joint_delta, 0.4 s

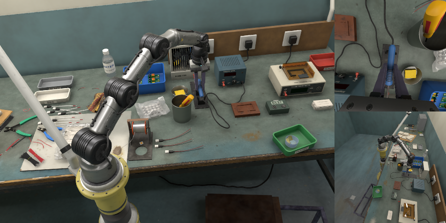R joints -4 58 1 58 -1 64 -40, 596 40 78, -2 -2 -100, -71 71 0, 17. Camera -266 -601 942, 52 52 -68, 65 -75 -7

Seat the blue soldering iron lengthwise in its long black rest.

R500506501496501496500483
